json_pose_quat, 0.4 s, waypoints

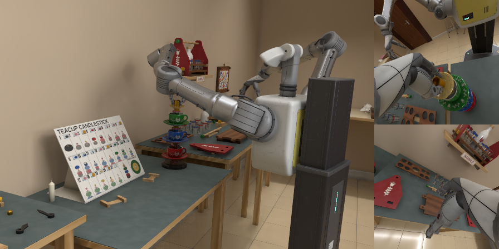R 503 -487 331, 0 0 -100, 100 0 0, 104, tips 9 -10 133, 25 112 135, 7 113 135, -11 113 131. L 647 -33 329, 0 0 -100, 72 70 0, 19, tips 16 -32 134, 26 -68 135, 6 -68 134, -12 -46 60. Base. Camera -585 1363 570, 63 -76 -19, -76 -65 5
{"right": {"position": [0.503, -0.487, 0.331], "rotation": [0.001, -0.707, -0.707, 0.000], "gripper": 0.104, "thumb": [0.009, -0.010, 0.133], "index": [0.025, 0.112, 0.135], "middle": [0.007, 0.113, 0.135], "ring": [-0.011, 0.113, 0.131]}, "left": {"position": [0.647, -0.033, 0.329], "rotation": [0.000, -0.388, -0.922, -0.002], "gripper": 0.019, "thumb": [0.016, -0.032, 0.134], "index": [0.026, -0.068, 0.135], "middle": [0.006, -0.068, 0.134], "ring": [-0.012, -0.046, 0.060]}, "base": [0.000, 0.000, 0.000]}

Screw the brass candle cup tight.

{"right": {"position": [0.502, -0.487, 0.331], "rotation": [0.002, -0.707, -0.707, 0.000]}, "left": {"position": [0.645, -0.035, 0.329], "rotation": [0.007, -0.345, -0.938, -0.003], "gripper": 0.022, "thumb": [0.016, -0.031, 0.134], "index": [0.026, -0.069, 0.135], "middle": [0.006, -0.069, 0.134]}}
